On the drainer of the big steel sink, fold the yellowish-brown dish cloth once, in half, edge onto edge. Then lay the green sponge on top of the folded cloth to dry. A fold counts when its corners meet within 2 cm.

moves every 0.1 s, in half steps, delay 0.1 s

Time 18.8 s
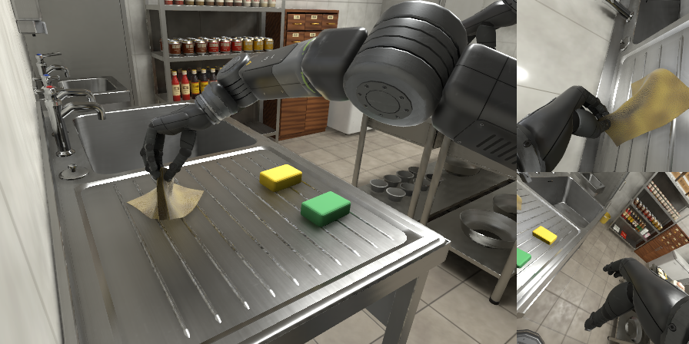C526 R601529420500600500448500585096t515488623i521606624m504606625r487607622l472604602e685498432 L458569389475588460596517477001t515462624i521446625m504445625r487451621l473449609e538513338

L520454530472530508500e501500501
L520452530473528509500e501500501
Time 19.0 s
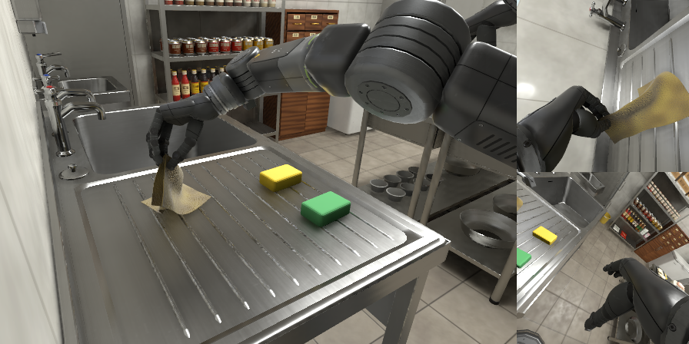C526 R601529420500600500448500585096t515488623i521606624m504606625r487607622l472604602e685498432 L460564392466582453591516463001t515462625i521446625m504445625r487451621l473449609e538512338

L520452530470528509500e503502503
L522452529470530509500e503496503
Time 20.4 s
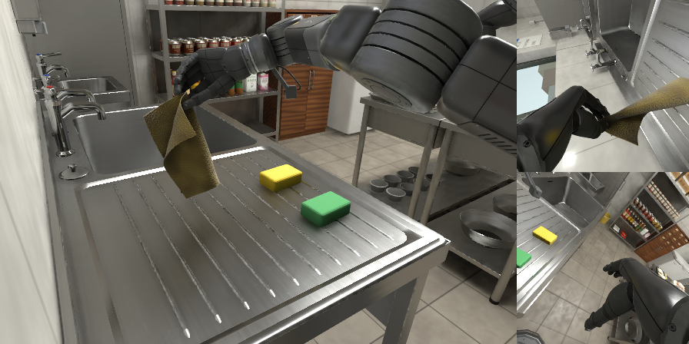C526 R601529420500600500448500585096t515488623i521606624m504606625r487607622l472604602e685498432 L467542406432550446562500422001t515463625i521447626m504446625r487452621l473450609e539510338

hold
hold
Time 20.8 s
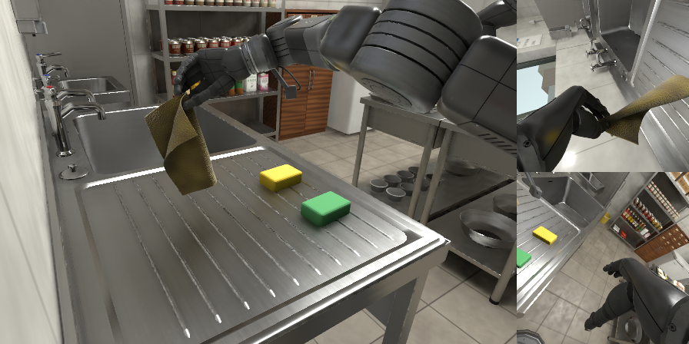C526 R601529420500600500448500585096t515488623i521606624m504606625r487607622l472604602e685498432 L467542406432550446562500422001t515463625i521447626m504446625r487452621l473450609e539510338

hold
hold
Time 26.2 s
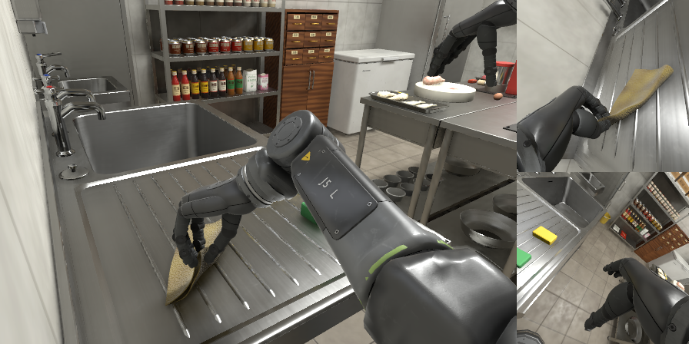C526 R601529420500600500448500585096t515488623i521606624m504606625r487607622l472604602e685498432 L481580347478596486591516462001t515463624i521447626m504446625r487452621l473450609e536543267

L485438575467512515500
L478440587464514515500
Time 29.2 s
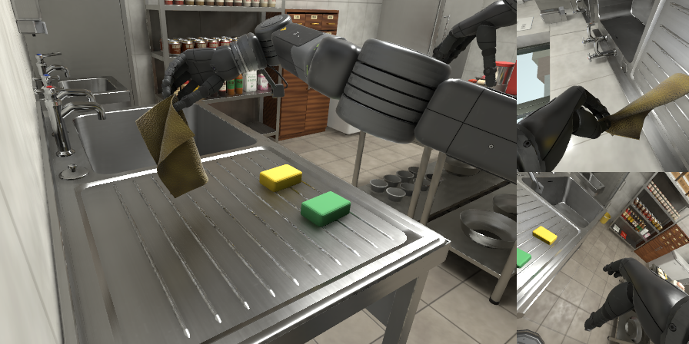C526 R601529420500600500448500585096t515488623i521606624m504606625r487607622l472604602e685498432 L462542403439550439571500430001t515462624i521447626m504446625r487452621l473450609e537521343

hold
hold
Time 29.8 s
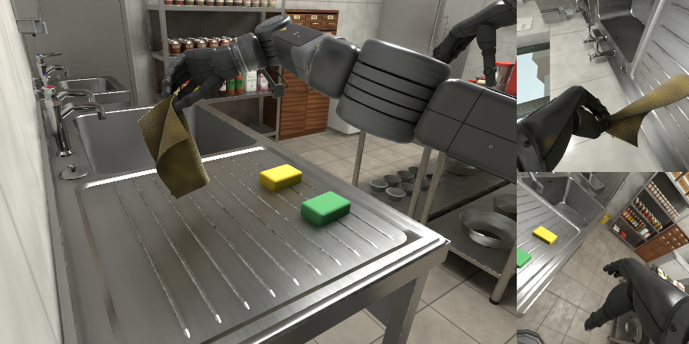C526 R601529420500600500448500585096t515488623i521606624m504606625r487607622l472604602e685498432 L462542403439550439571500430001t515462624i521447626m504446625r487452621l473450609e537521343

hold
hold
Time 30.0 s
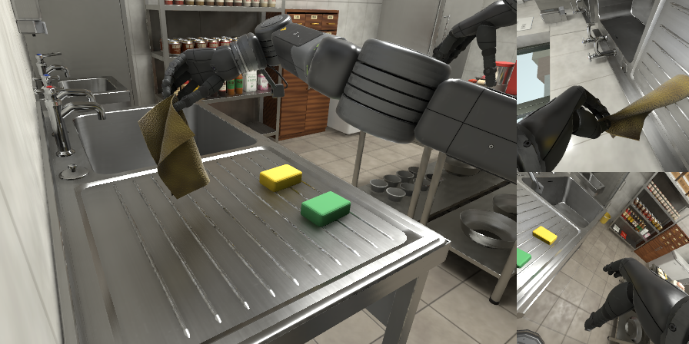C526 R601529420500600500448500585096t515488623i521606624m504606625r487607622l472604602e685498432 L462542403439550439571500430001t515462624i521447626m504446625r487452621l473450609e537521343

hold
hold
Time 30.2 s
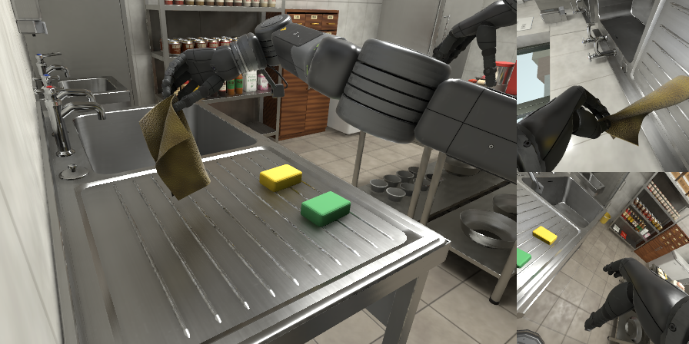C526 R601529420500600500448500585096t515488623i521606624m504606625r487607622l472604602e685498432 L462542403439550439571500430001t515462624i521447626m504446625r487452621l473450609e537521343

hold
hold
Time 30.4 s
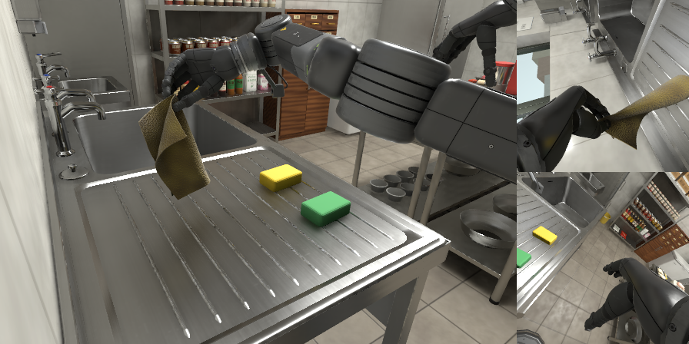C526 R601529420500600500448500585096t515488623i521606624m504606625r487607622l472604602e685498432 L462542403439550439571500430001t515462624i521447626m504446625r487452621l473450609e537521343

hold
hold
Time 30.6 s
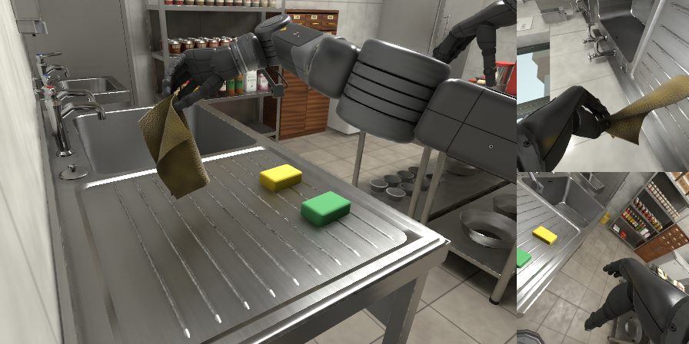C526 R601529420500600500448500585096t515488623i521606624m504606625r487607622l472604602e685498432 L462542403439550439571500430001t515462624i521447626m504446625r487452621l473450609e537521343

hold
hold
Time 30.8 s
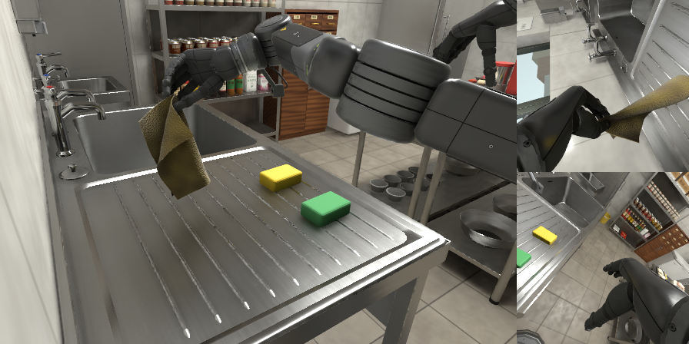C526 R601529420500600500448500585096t515488623i521606624m504606625r487607622l472604602e685498432 L462542403439550439571500430001t515462624i521447626m504446625r487452621l473450609e537521343

hold
hold
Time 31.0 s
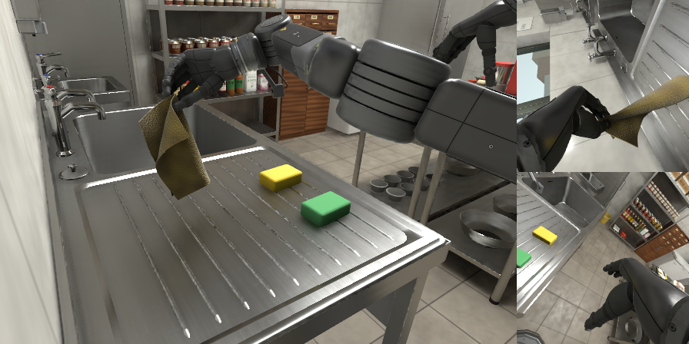C526 R601529420500600500448500585096t515488623i521606624m504606625r487607622l472604602e685498432 L462542403439550439571500430001t515462624i521447626m504446625r487452621l473450609e537521343

hold
hold
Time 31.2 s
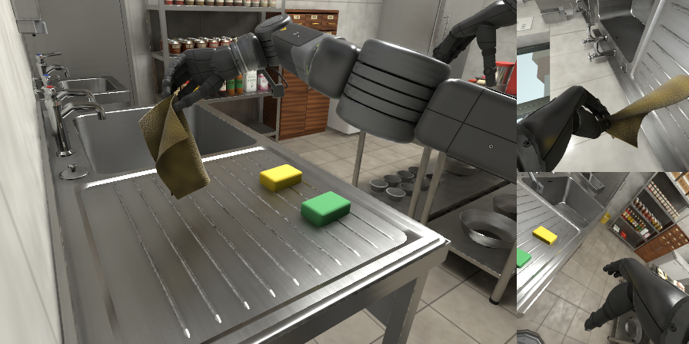C526 R601529420500600500448500585096t515488623i521606624m504606625r487607622l472604602e685498432 L462542403439550439571500430001t515462624i521447626m504446625r487452621l473450609e537521343

hold
hold
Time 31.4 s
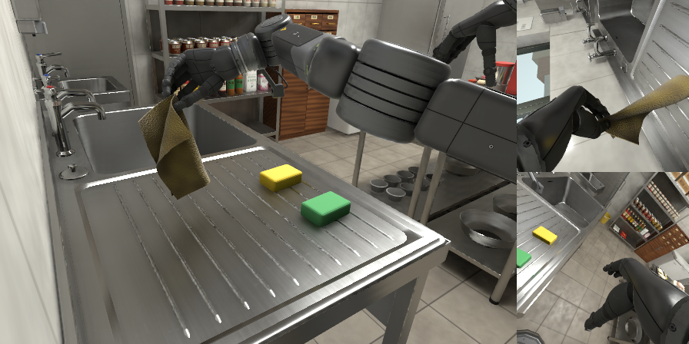C526 R601529420500600500448500585096t515488623i521606624m504606625r487607622l472604602e685498432 L462542403439550439571500430001t515462624i521447626m504446625r487452621l473450609e537521343

hold
hold
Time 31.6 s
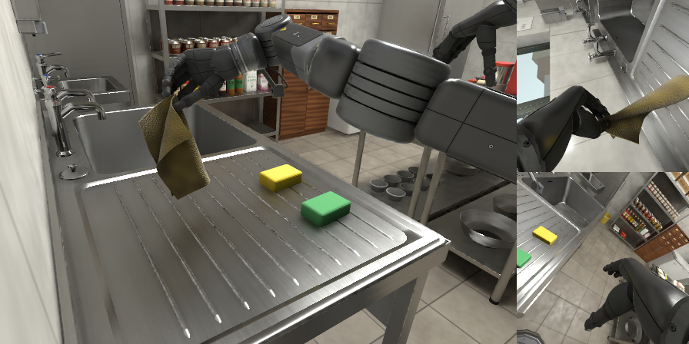C526 R601529420500600500448500585096t515488623i521606624m504606625r487607622l472604602e685498432 L462542403439550439571500430001t515462624i521447626m504446625r487452621l473450609e537521343

hold
hold
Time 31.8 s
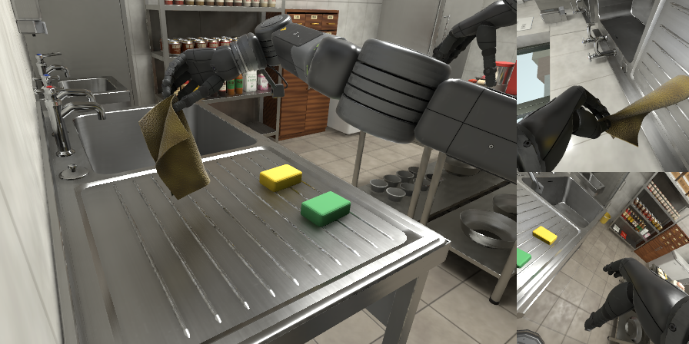C526 R601529420500600500448500585096t515488623i521606624m504606625r487607622l472604602e685498432 L462542403439550439571500430001t515462624i521447626m504446625r487452621l473450609e537521343

hold
hold
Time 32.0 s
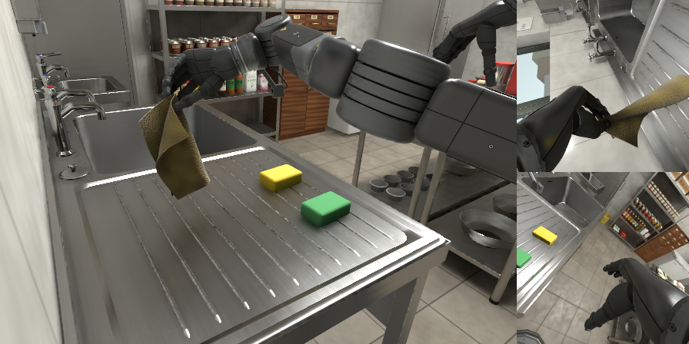C526 R601529420500600500448500585096t515488623i521606624m504606625r487607622l472604602e685498432 L462542403439550439571500430001t515462624i521447626m504446625r487452621l473450609e537521343

hold
hold
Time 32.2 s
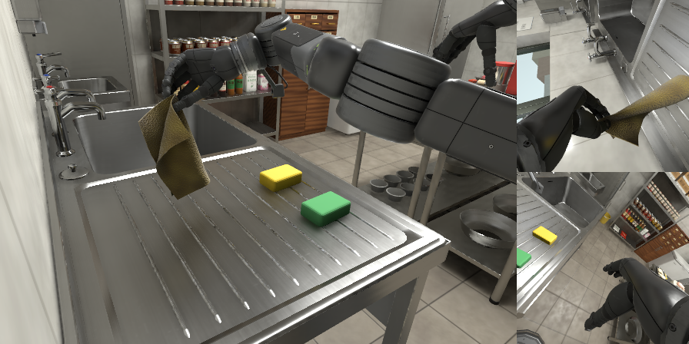C526 R601529420500600500448500585096t515488623i521606624m504606625r487607622l472604602e685498432 L462542403439550439571500430001t515462624i521447626m504446625r487452621l473450609e537521343

hold
L503496500500502503500
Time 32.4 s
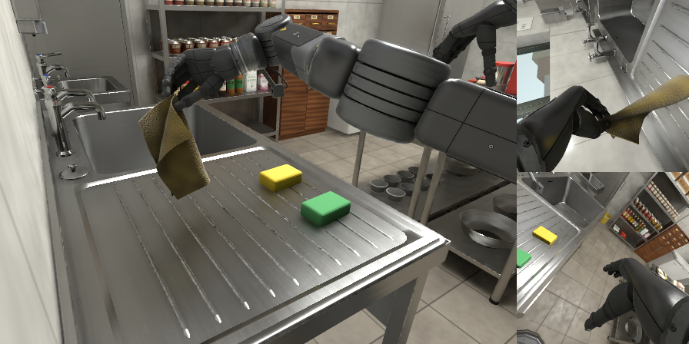C526 R601529420500600500448500585096t515488623i521606624m504606625r487607622l472604602e685498432 L462542403439550439571500430001t515462624i521447626m504446625r487452621l473450609e537521343

L503496500504512510500
L503496497509522519500e480482439
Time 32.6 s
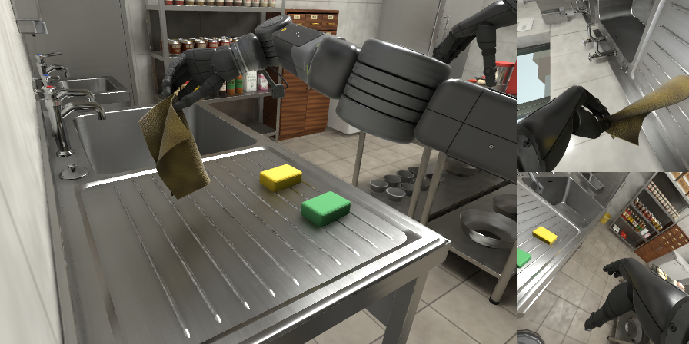C526 R601529420500600500448500585096t515488623i521606624m504606625r487607622l472604602e685498432 L462542403438550439570501429001t515462624i521447626m504446625r487452621l473450609e537521342

L506498492514530523500e475476422
L506502489515532522500e479478420
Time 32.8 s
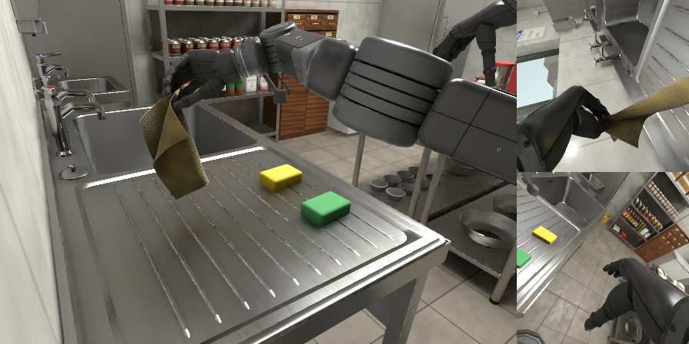C526 R601529420500600500448500585096t515488623i521606624m504606625r487607622l472604602e685498432 L462542404430547447564509423001t515462624i521447626m504446625r487452621l473450609e535520337

L509504489514528517500e483490433
L509508486511522514500e490490440
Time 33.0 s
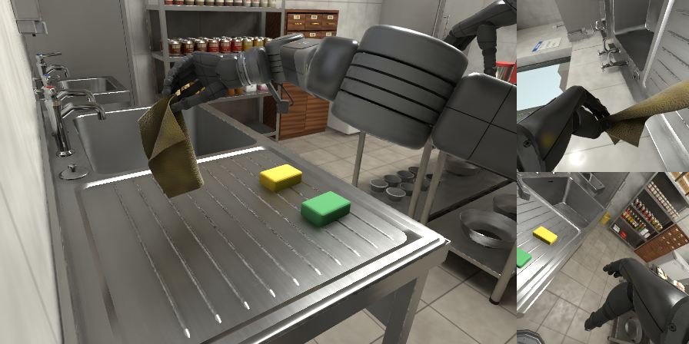C526 R601529420500600500448500585096t515488623i521606624m504606625r487607622l472604602e685498432 L462542402420544459552518417001t515462624i521447626m504446625r487452621l473450609e532517326

L513512476508514503500e494488448
L517522457506508492500e493492443
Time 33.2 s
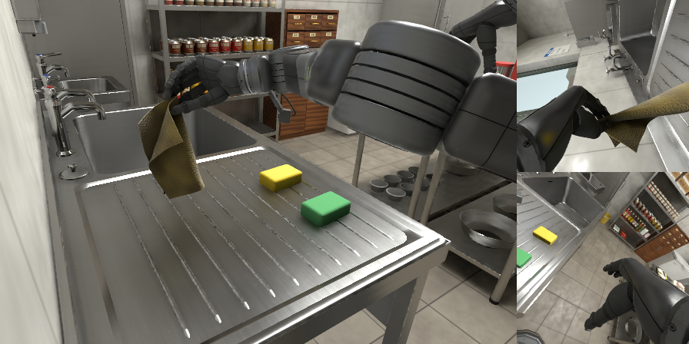C526 R601529420500600500448500585096t515488623i521606624m504606625r487607622l472604602e685498432 L463543402417542464547522415001t515462624i521447626m504446625r487452621l473450609e532516323

L523534434508504482500e491502423
L529546414508504476500
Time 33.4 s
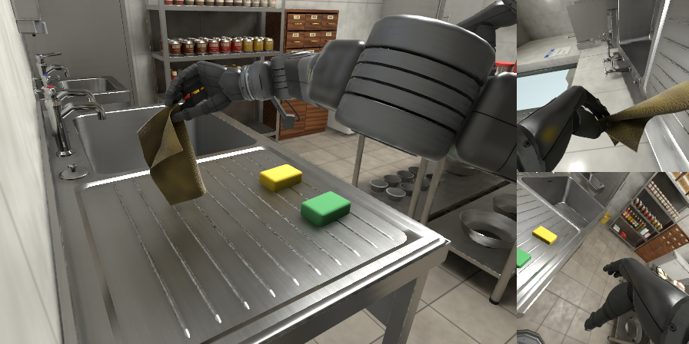C526 R601529420500600500448500585096t515488623i521606624m504606625r487607622l472604602e685498432 L464546397418546467546522414001t515462624i521447626m504446625r487452621l473450609e531515317

L533554405509504472500
L535556403509506472500
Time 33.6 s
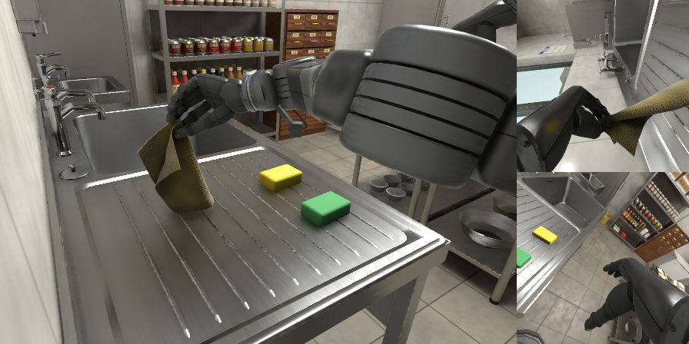C526 R601529420500600500448500585096t515488623i521606624m504606625r487607622l472604602e685498432 L467551389421554470547520414001t515462624i521447626m504446625r487452621l473450609e530516308

L532556406509506472500
L530554410508504473500
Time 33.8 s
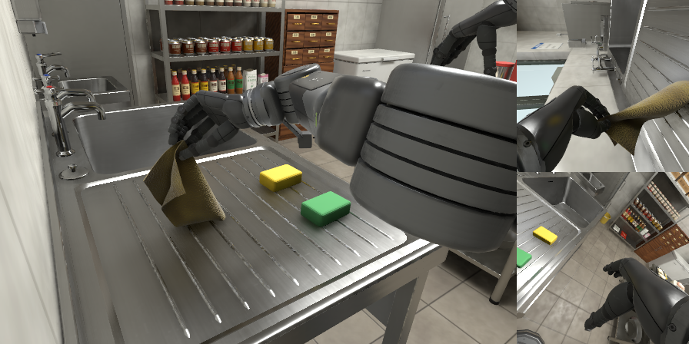C526 R601529420500600500448500585096t515488623i521606624m504606625r487607622l472604602e685498432 L470558380426562473547519414001t515462624i521447626m504446625r487452621l473450609e530520297

L522548421511496473500
L514542434513486473500
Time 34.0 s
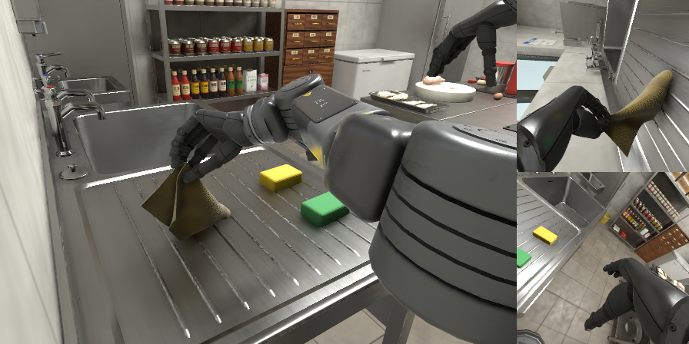C526 R601529420500600500448500585096t515488623i521606624m504606625r487607622l472604602e685498432 L473564369433571476548517414001t515462624i521447626m504446625r487452621l473450609e531528282

L507538441516480474500
L506540442519476474500
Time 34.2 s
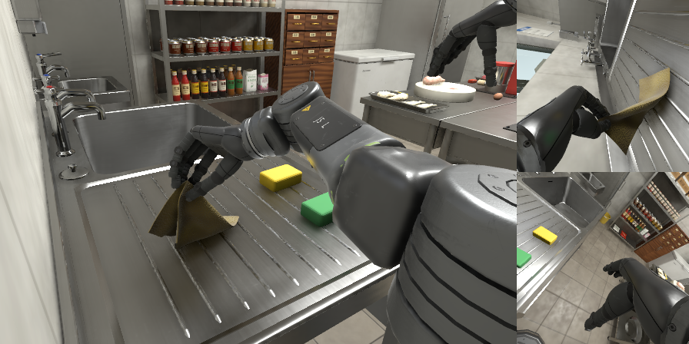C526 R601529420500600500448500585096t515488623i521606624m504606625r487607622l472604602e685498432 L474568365439576476553517417001t515462624i521447626m504446625r487452621l473450609e531530280

L503540442519474474500
L501540443519472474500
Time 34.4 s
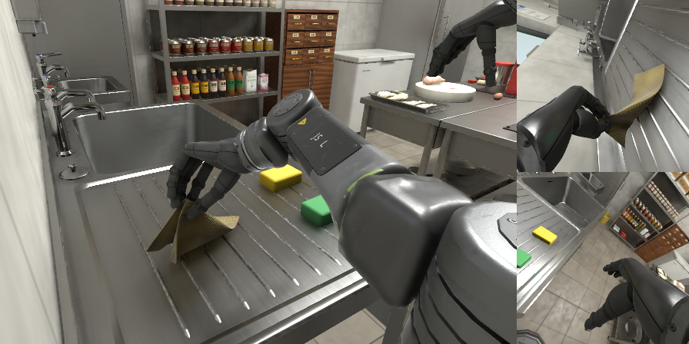C526 R601529420500600500448500585096t515488623i521606624m504606625r487607622l472604602e685498432 L475572360448583477561517423001t515462624i521447626m504446625r487452621l473450609e533534276

L501540443519474474500
L503540445519474474500
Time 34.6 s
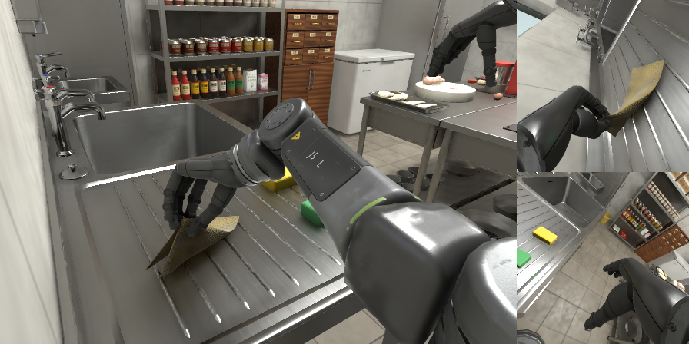C526 R601529420500600500448500585096t515488623i521606624m504606625r487607622l472604602e685498432 L475577354458588478569516430001t515462624i521447626m504446625r487452621l473450609e534537272

L508536454519474476500
L512528466520474484500
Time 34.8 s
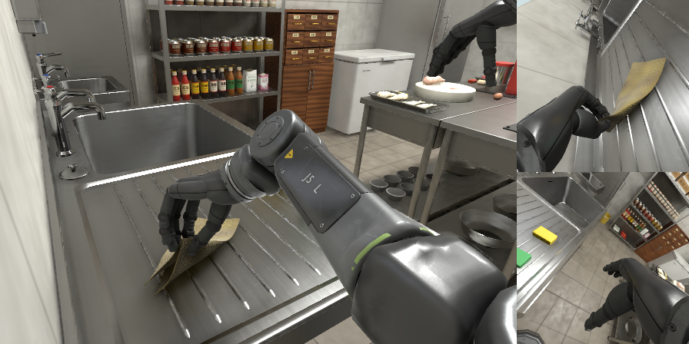C526 R601529420500600500448500585096t515488623i521606624m504606625r487607622l472604602e685498432 L475581349468593481577513437001t515462624i521447626m504446625r487452621l473450609e535541269

L518522475522472488500
L519520479521470491500
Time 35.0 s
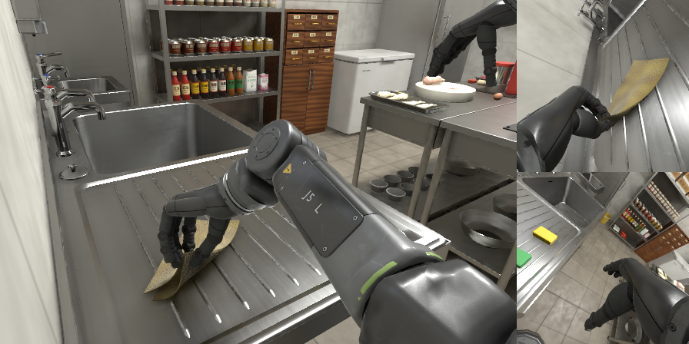C526 R601529420500600500448500585096t515488623i521606624m504606625r487607622l472604602e685498432 L477584346475596485582513445001t515462624i521447626m504446625r487452621l473450609e537543266

L522518482523468492500
L523520484524468491500
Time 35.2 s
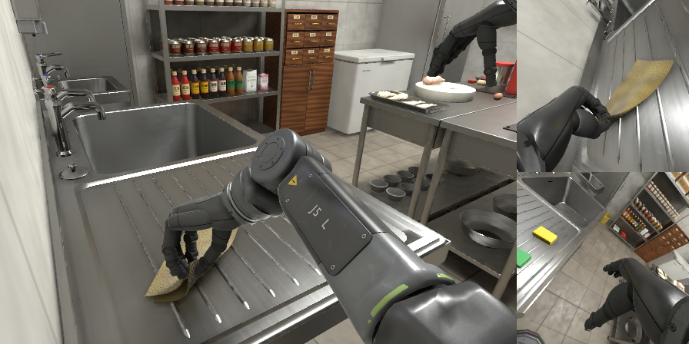C526 R601529420500600500448500585096t515488623i521606624m504606625r487607622l472604602e685498432 L479587344480598491589515457001t515462624i521447626m504446625r487452621l473450609e539547263

L524520482524468491500
L523518484523468492500e513514482
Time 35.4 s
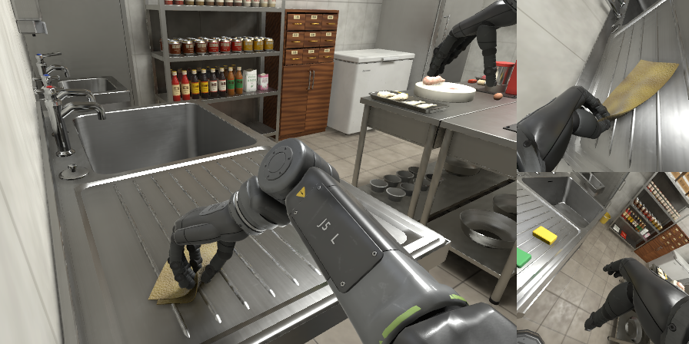C526 R601529420500600500448500585096t515488623i521606624m504606625r487607622l472604602e685498432 L481589343483598496593515466001t515462624i521447626m504446625r487452621l473450609e539548262

L516512490514480495500e509506489
L509504497
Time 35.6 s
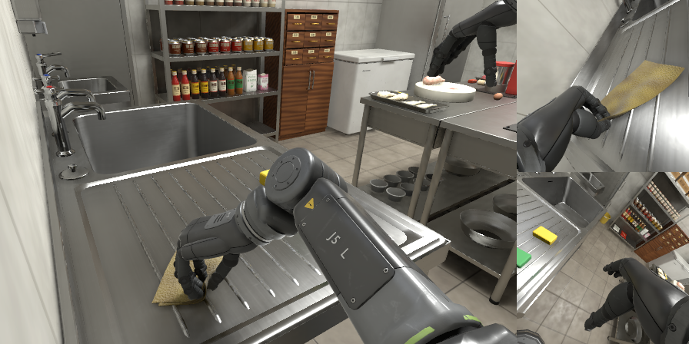C526 R601529420500600500448500585096t515488623i521606624m504606625r487607622l472604602e685498432 L483591341486599503597514478001t515462624i521447626m504446625r487452621l473450609e541550260

hold
L503498500500500500500
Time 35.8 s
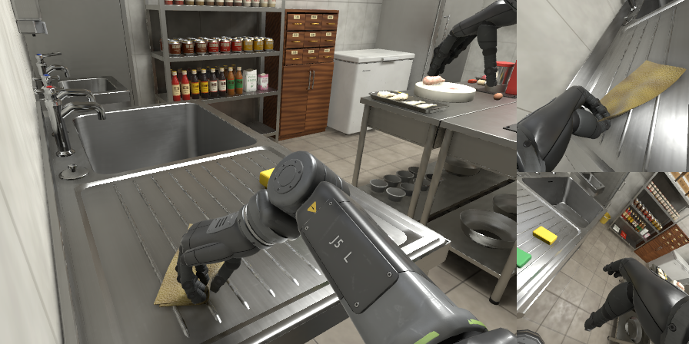C526 R601529420500600500448500585096t515488623i521606624m504606625r487607622l472604602e685498432 L483591341486599503597514478001t515462624i521447626m504446625r487452621l473450609e541551260

hold
hold
L503496500499500496500t500501500i500498500m500497501r500496501l498496501
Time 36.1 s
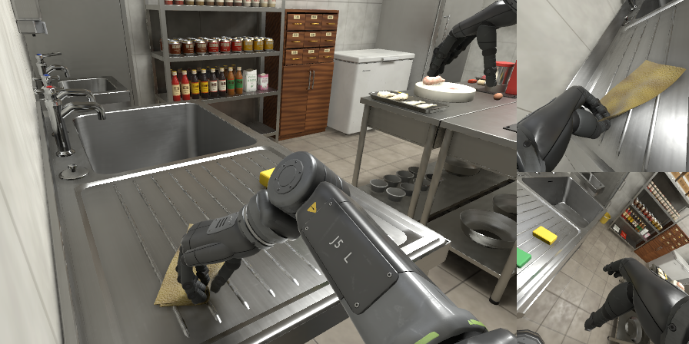C526 R601529420500600500448500585096t515488623i521606624m504606625r487607622l472604602e685498432 L483591341486599503597514479001t515462624i521447626m504446625r487452621l473450609e541551260

L506498500499500493500t500516502i501483502m499482503r499482503l496484503
L508498500497500491500t500532501i500469501m500467501r499463502l498463500
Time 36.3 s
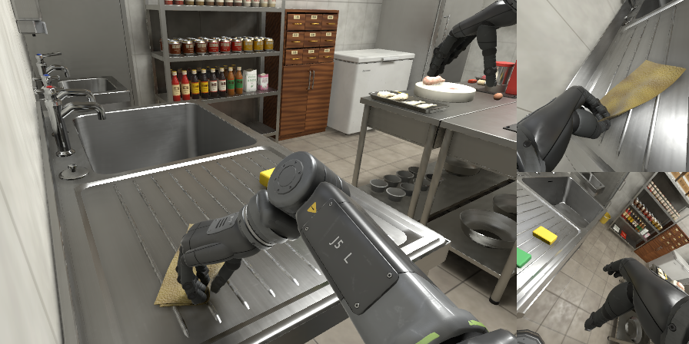C526 R601529420500600500448500585096t515488623i521606624m504606625r487607622l472604602e685498432 L484591341487599503597513479002t515463624i521446626m504445625r487451621l472450610e541551260

L514500498497500491500t500534500i500468500m500466499r499463500l501462497
L521498496497500489500i499475498r501475498
